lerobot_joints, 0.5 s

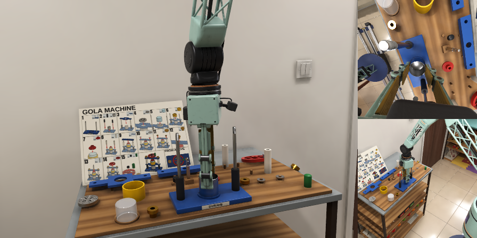R joints 8 45 106 0 29 -60, 781 -105 965, 0 0 -100, 79 -61 0, 55. Torso joints 234. Base. Camera 144 268 1270, 90 -41 -18, -42 -90 -6
{"j1.pos": 7.9, "j2.pos": 44.7, "j3.pos": 106.1, "j4.pos": -0.2, "j5.pos": 29.1, "j6.pos": -60.3, "grip.pos": 31, "t1.pos": 233.7, "forward.pos": 0.0, "left.pos": 0.0, "turn_left.pos": 0.0}

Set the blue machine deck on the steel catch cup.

{"j1.pos": 7.9, "j2.pos": 44.7, "j3.pos": 106.2, "j4.pos": -0.2, "j5.pos": 29.0, "j6.pos": -60.2, "grip.pos": 39, "t1.pos": 233.7, "forward.pos": 0.0, "left.pos": 0.1, "turn_left.pos": 0.0}
